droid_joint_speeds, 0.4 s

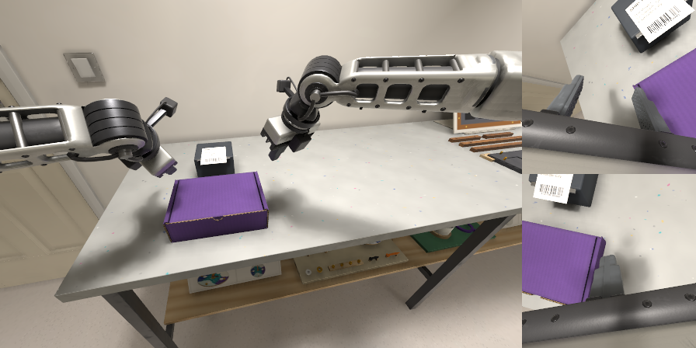R joints 112 42 -106 102 -92 62 38, 537 -135 144, 46 20 -87, 40 -91 0, 0. L joints 102 37 -99 107 -129 75 26, 573 138 145, 75 7 -66, -50 -60 -63, 69. Torso joints 350. Base. Head -11 36. Camera 126 -18 389, 80 -16 -58, -20 -98 0

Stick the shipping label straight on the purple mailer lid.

[0.00, 0.01, 0.01, -0.01, 0.02, 0.00, -0.03, 1.00, 0.03, -0.32, -0.14, -0.05, -0.24, -0.02, -0.33, 0.48, 0.000, 0.000, 0.000, 0.000, 0.00, 0.00]
